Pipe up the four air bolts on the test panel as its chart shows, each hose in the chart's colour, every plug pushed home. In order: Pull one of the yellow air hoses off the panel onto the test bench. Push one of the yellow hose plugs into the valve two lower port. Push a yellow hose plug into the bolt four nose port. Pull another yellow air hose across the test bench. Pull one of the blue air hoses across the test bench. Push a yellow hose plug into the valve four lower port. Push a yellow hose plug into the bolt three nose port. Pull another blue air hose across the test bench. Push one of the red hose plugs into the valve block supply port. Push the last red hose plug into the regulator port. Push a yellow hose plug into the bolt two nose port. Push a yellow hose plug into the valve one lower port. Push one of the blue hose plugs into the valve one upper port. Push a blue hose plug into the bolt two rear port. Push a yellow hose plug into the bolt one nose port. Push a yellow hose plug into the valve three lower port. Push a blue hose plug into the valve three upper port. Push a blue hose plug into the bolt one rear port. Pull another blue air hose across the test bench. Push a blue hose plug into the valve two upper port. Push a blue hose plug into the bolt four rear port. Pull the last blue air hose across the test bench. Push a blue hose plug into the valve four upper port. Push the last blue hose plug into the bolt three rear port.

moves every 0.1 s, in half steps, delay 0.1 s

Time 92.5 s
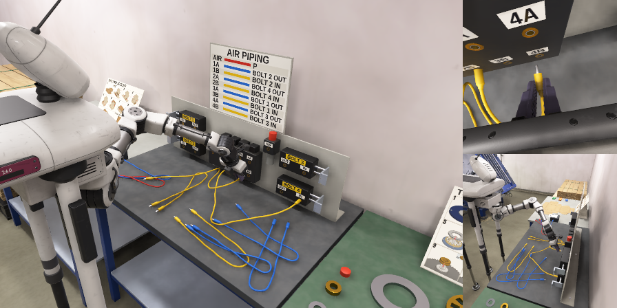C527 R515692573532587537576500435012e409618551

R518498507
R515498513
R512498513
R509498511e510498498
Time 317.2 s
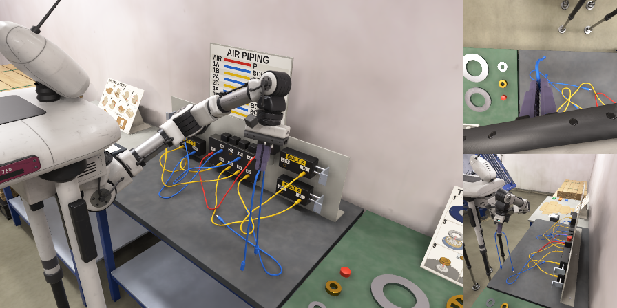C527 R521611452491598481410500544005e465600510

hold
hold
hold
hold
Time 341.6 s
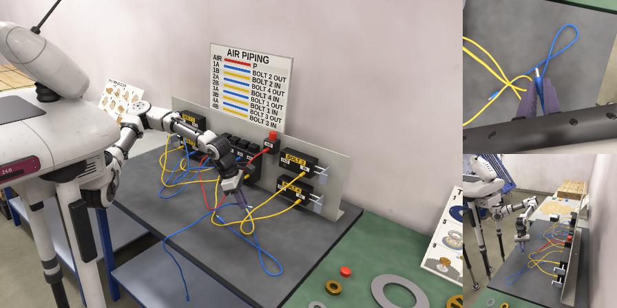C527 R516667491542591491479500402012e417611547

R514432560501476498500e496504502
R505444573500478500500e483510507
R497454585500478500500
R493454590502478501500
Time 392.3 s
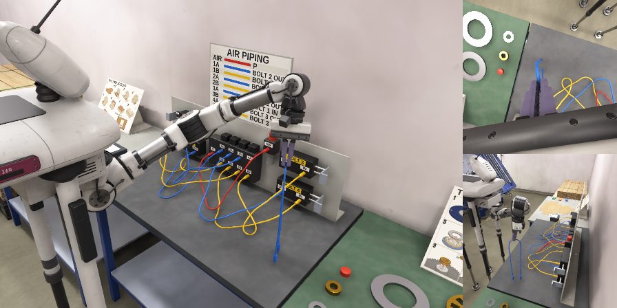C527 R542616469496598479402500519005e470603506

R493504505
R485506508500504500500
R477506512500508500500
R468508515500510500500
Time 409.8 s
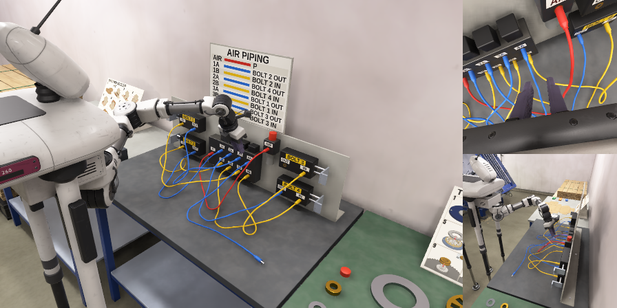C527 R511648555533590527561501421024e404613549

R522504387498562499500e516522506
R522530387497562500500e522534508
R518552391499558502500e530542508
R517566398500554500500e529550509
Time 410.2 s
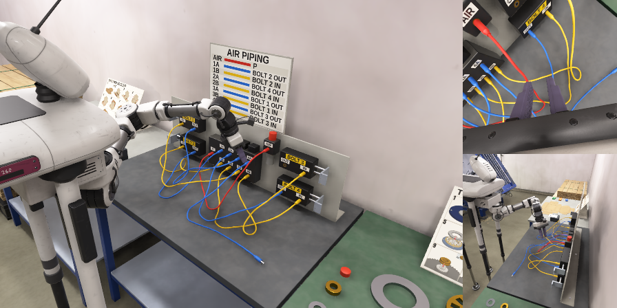C527 R515648531542590510521501402024e407616550

R516572403500552500500e534550506
R515574404497552500500e537550503
R515566401497554500500
R515552394500558500500
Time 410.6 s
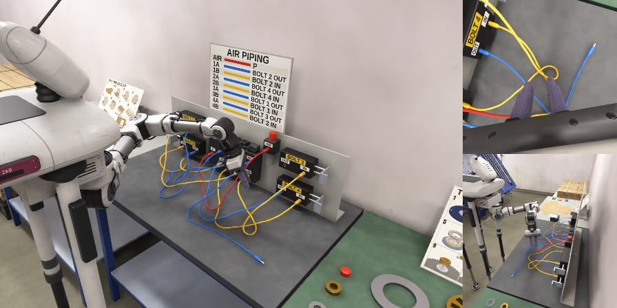C527 R519663509542591493481501402024e414627552

R516542387500560500500
R516540384500560500500e572530481
R517542395500554500500e569530478
R518546415500542500500e562532477
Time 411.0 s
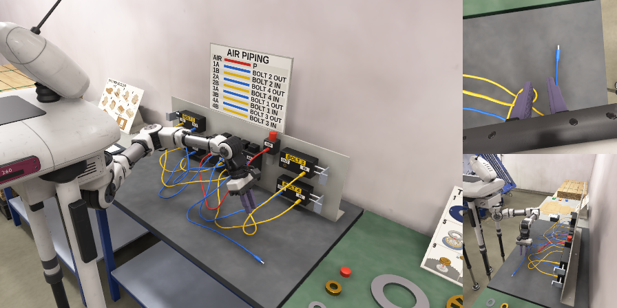C527 R522673485534591476441501419024e428635549

R516544442499526502500e546528481
R512536468499512502500e525516490
R506522487
R503508497
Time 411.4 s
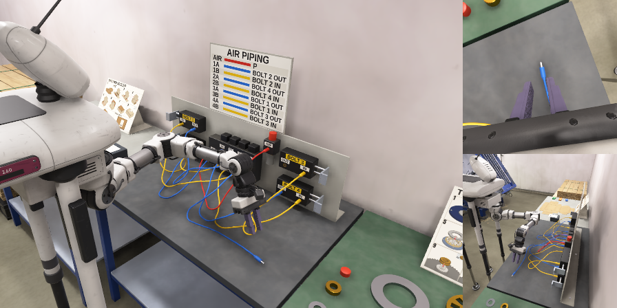C527 R526683471527591469424500434024e438640545

hold
hold
R501512498
R503528497498500499500
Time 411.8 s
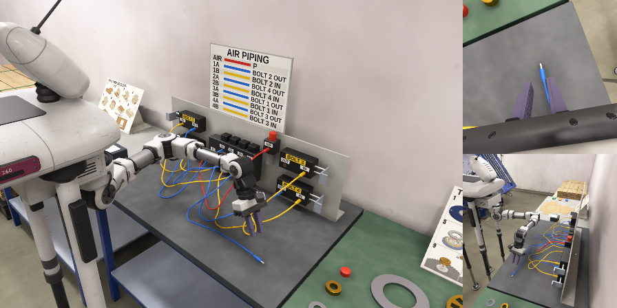C527 R526684471527591469425500434024e439641545

R504552493
R506568490
R508574488501502498500e509532492
R506572490e505532494
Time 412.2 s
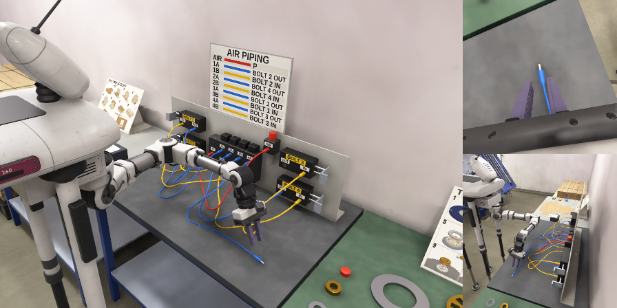C527 R527696469528591468424500435024e440649544

R506558490e505528494
R506542490498500499500e505524494
R507528492e508512494
R504518495e507506495
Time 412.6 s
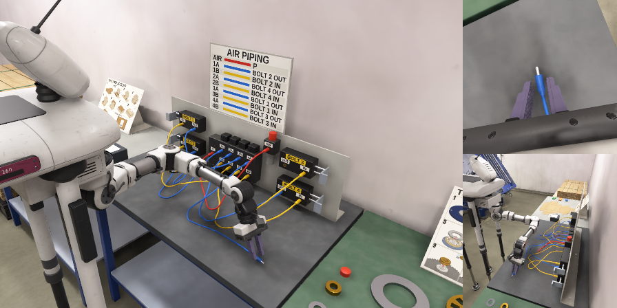C527 R529708467528590468424500435024e441654542

Re503504497
R501506498
hold
R501506498500500500477
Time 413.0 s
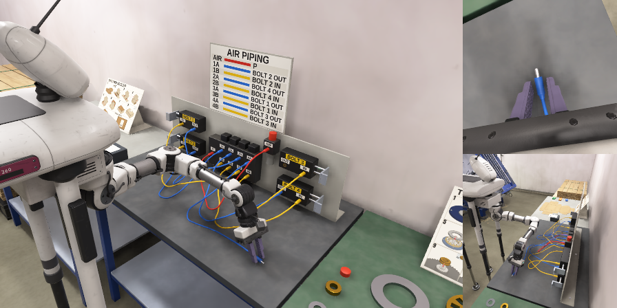C527 R529708467528590468424501435024e441654542

hold
hold
hold
hold
hold
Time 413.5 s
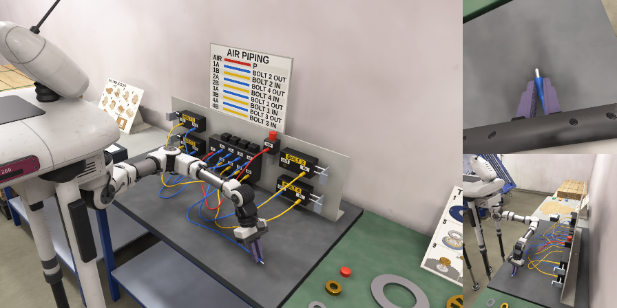C527 R529708466528590467424500435012e442654542

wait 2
R499496504
R498482509500498500500
R497458519500490500500
R499436526500480500500
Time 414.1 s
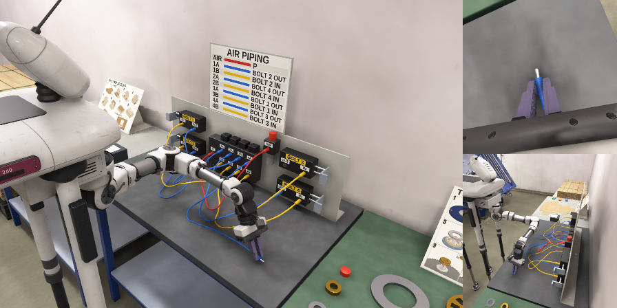C527 R529706468529590468425500434012e441653543

R505420534500468500500e487448512
R511412539502458501500e492438509
R514408542500454503500
R516406543499454502500e492438503
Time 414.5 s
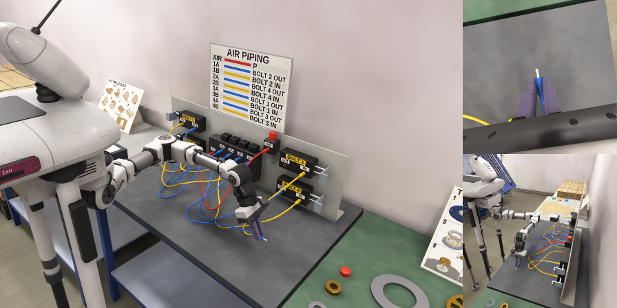C527 R530688475536590477444501417012e438644545

R517406544500452500500
R514410544500452500500
R513416552500454500500
R514426563500454500500e490444496
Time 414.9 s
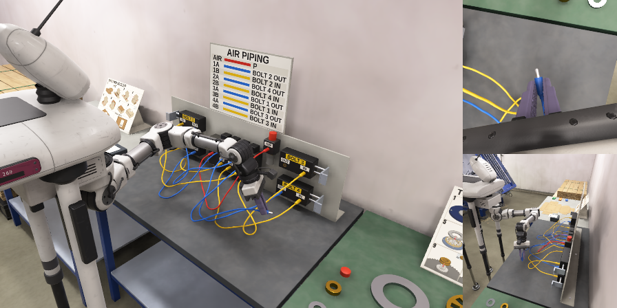C527 R533666487542590492481499402012e437628545

R514438576500454500500
R510448586500456500500
R510454591500458500500
R511456594503458500500e487466497
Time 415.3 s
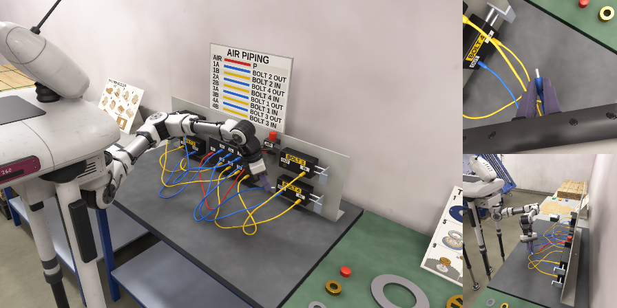C527 R536655502543590503511499401012e434621545

R511460594503456500500e492464493
R512464596500454500500e499470492
R524482598500450500500e513480488
R534502598502446501500e529490482
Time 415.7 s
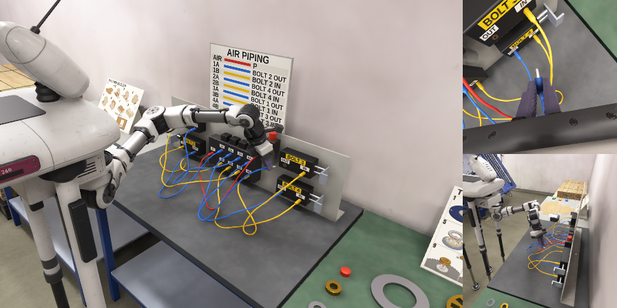C527 R538647523539591517543499410012e432614543

R540526591502448501500e541502480
R541544578501452498500e546514481
R531550553501468498500e533520489
R519550530503484500500
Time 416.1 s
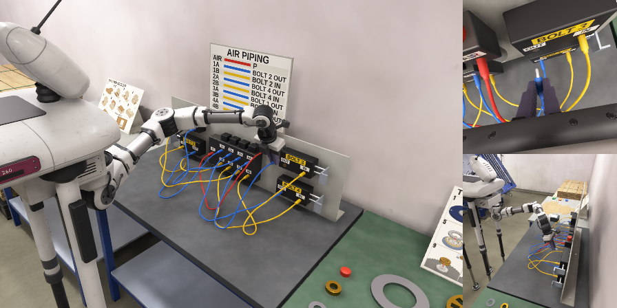C527 R547653541529591530573499432012e440614540

R509538511
R505524504
R502512501
hold
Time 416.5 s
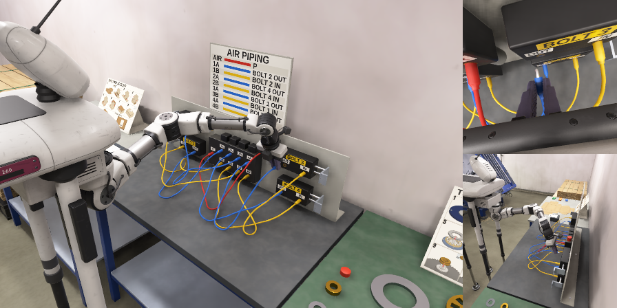C527 R549660544528590532576500435012e443618539

hold
hold
R508502499
R517504502
R523506504
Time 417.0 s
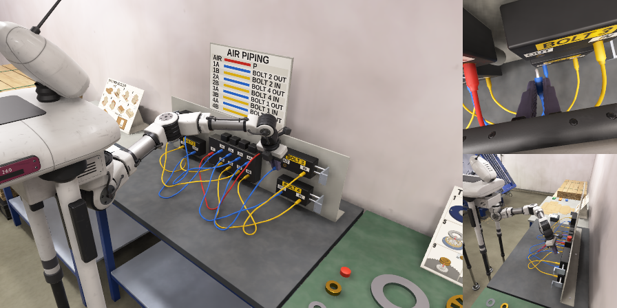C527 R549660544528590532576500435012e444619539

R523506510
R519502514
R515500513
R511500512
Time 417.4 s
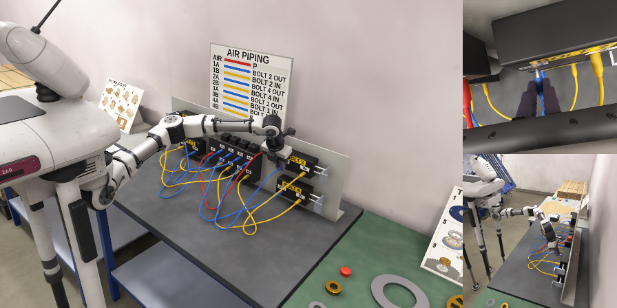C527 R554661546528591532576500435012e448620537

R511500509
R509500508
hold
R505500504500500497500
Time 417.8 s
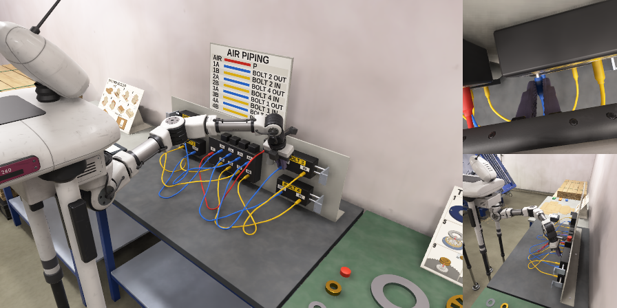C527 R555661547527591532576500435012e450621536

hold
hold
R508500507
R511500512
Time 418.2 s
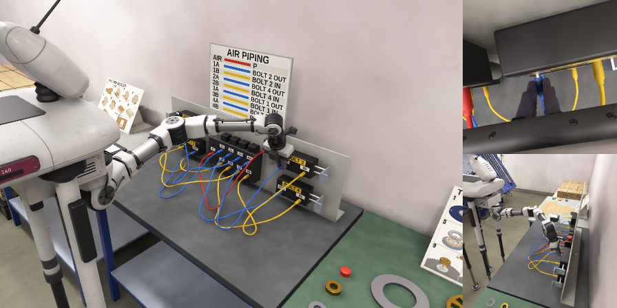C527 R555661547528591531576499435012e450621536

R515500516
R518500519
hold
hold
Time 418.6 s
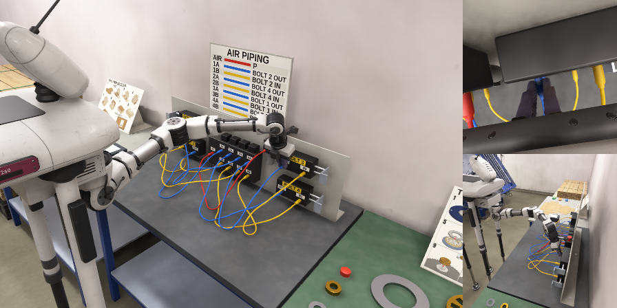C527 R556661549526591531576500435012e451621535

R509500508e496492502
R505500504
R502500501
R498500496
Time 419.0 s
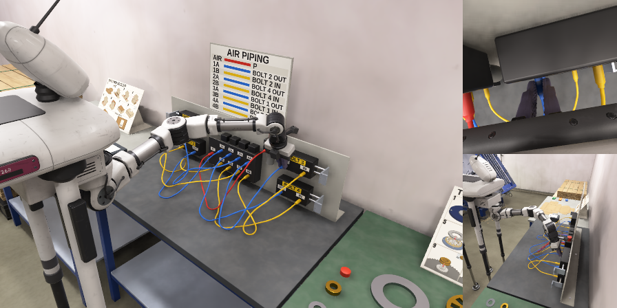C527 R556661549527591531576500435012e451620535

hold
hold
R498500496500500500511
hold
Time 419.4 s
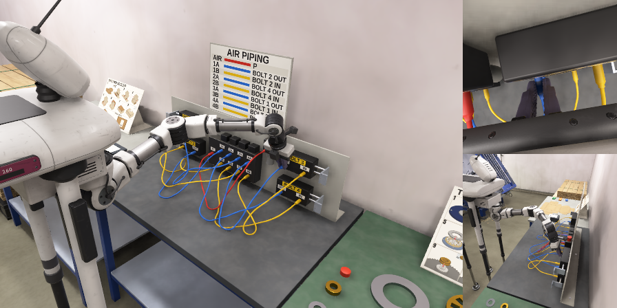C527 R556661549528590532576499435012e450620536

hold
hold
R498498499
R497490497
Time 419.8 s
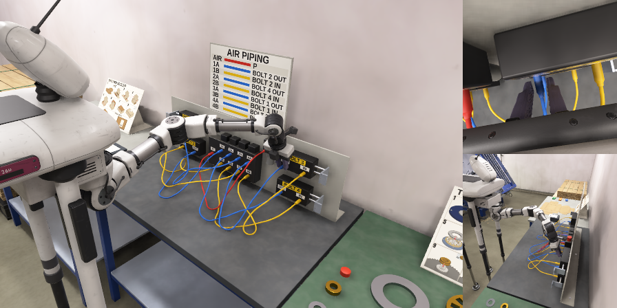C527 R556661548528590532576499435023e450620536

R492480493
R486462485
R479448476
R468440461e477460502
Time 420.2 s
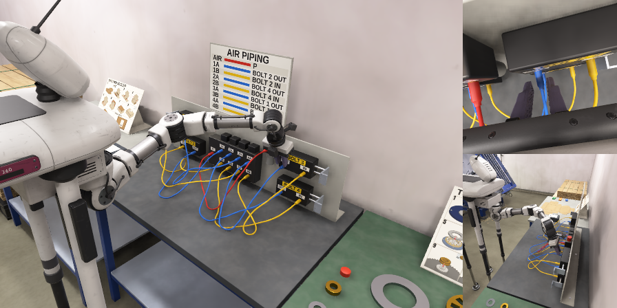C527 R554655546529590532576499435023e448618536

R456440451499500502503e468456504
R444440446
R434444453499500502513
R425452485497498503500
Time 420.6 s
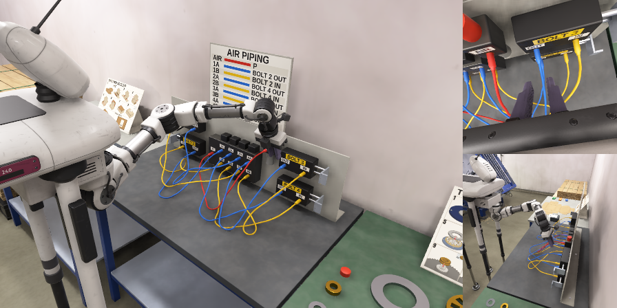C527 R543642535528590532576499435023e442610537

R416460523496498505526e432478523
R410466554493498505500e418484527
R404470570492496506515e415494527
R403472577493496508500e416498523
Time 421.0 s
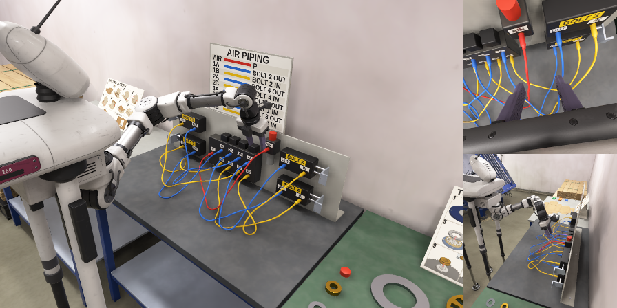C527 R525634541526592529577499436057e427605542

R405472579495498506515e418500518
R405470579493498505500e422500514
R403470577492496506514e426500509
R405472576495496506500e432500505
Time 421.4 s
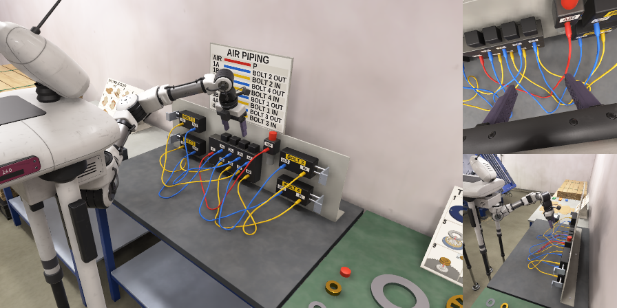C527 R501626560521595525578499438092e405605547

R406472577495496506513e438500501
R409472574495496506500e446498498
R417474568493496505505e457496497
R437480551e469496496
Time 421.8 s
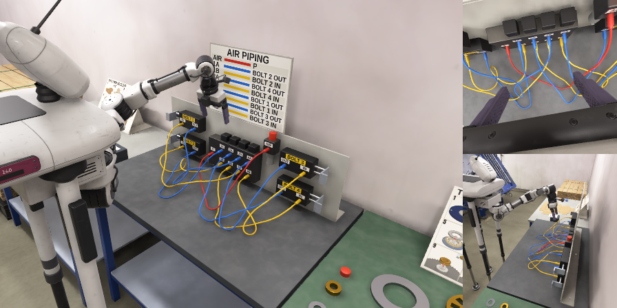C527 R484621574517596522580500440110e395605547

R458488533497498503500
R481494515
hold
R500500500
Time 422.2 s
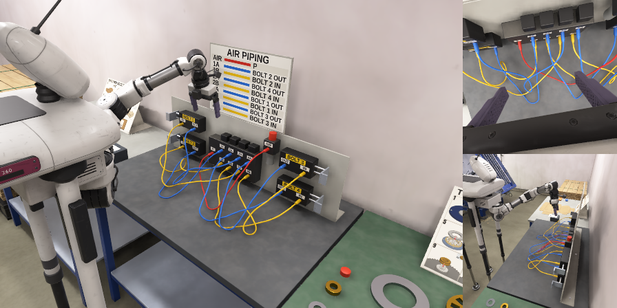C527 R476619581516597520580499440110e390604546

hold
hold
hold
hold
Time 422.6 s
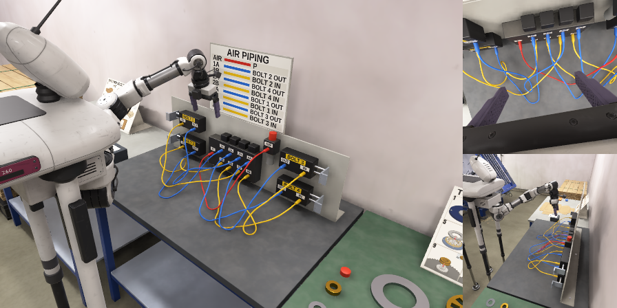C527 R476619580515597520580500441110e390604546

hold
hold
hold
hold
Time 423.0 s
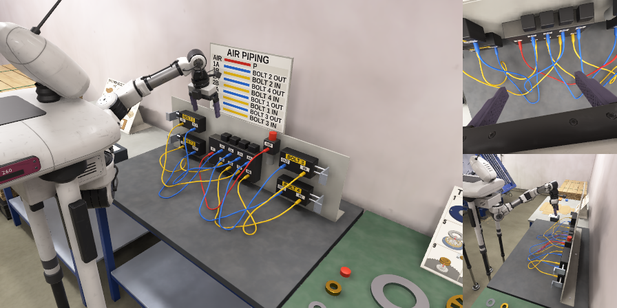C527 R476619580515597520580500441110e390604546

done
